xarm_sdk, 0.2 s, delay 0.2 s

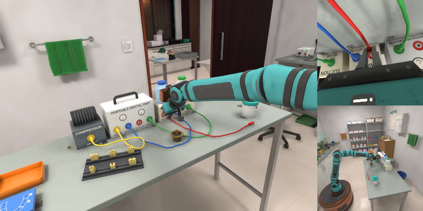R 892 288 51, 61 15 -78, -25 97 -1, 13. Camera 37 513 496, 90 -19 -39, -24 -97 -8
arm.set_servo_cartesian([892.1, 288.2, 50.9, -179.6, 39.1, -165.4])
arm.set_gripper_position(100)

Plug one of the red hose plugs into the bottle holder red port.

arm.set_servo_cartesian([896.3, 289.3, 51.4, -180.2, 39.0, -165.8])
arm.set_gripper_position(3)
